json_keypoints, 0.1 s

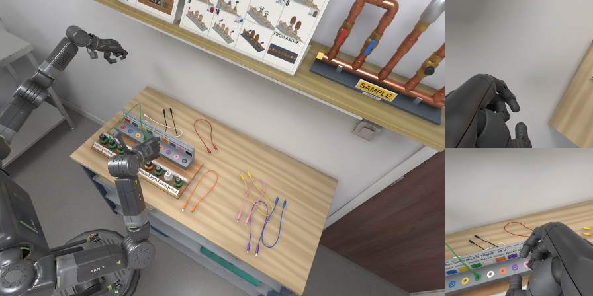R 512 31 1182, 6 68 -73, 100 -9 0, 14, tips 17 26 107, 17 67 108, 6 43 74, -10 40 66, -21 39 59. L 637 549 1168, 18 12 -98, -98 9 -17, 7, tips 18 -31 107, 18 -63 108, 7 -43 74, -10 -40 66, -21 -39 60. Base. Camera 347 -560 2035, 40 40 -83, 80 -59 10
{"right": {"points": [505.2, -50.9, 1270.1, 495.1, 32.1, 1182.3, 528.9, 29.1, 1182.2], "thumb": [16.7, 26.4, 106.8], "index": [17.2, 67.2, 107.8], "middle": [6.4, 43.4, 73.9], "ring": [-10.1, 40.4, 65.9], "little": [-21.4, 39.3, 59.5]}, "left": {"points": [615.2, 535.4, 1285.4, 623.2, 550.5, 1165.9, 650.1, 548.2, 1170.5], "thumb": [17.6, -30.9, 106.7], "index": [18.0, -63.2, 108.0], "middle": [6.5, -43.4, 74.1], "ring": [-9.9, -40.3, 66.0], "little": [-21.4, -39.0, 59.5]}, "base": [0.0, 0.0, 0.000]}

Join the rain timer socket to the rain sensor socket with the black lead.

{"right": {"points": [505.0, -51.6, 1270.3, 494.9, 31.3, 1182.5, 528.8, 28.4, 1182.4], "thumb": [16.8, 26.4, 106.8], "index": [16.8, 67.7, 107.7], "middle": [6.4, 43.5, 74.1], "ring": [-10.2, 40.6, 65.2], "little": [-21.3, 39.4, 59.1]}, "left": {"points": [614.8, 535.0, 1285.9, 623.0, 550.2, 1166.4, 649.7, 547.9, 1171.0], "thumb": [17.6, -30.7, 106.7], "index": [18.0, -63.3, 108.1], "middle": [6.5, -43.6, 74.9], "ring": [-9.9, -40.8, 65.8], "little": [-21.0, -39.0, 60.1]}, "base": [21.2, 9.8, -0.105]}
